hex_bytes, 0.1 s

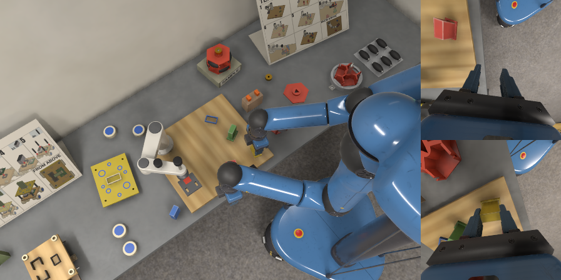R 103 1332 562, 1 100 0, 34 0 -94, 39. L 0 1265 352, 0 100 0, 38 0 -92, 44. Base. Camera 1400, -5 91 41, 100 5 0

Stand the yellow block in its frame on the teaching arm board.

80580580680080080051C800800800800800800883800800800
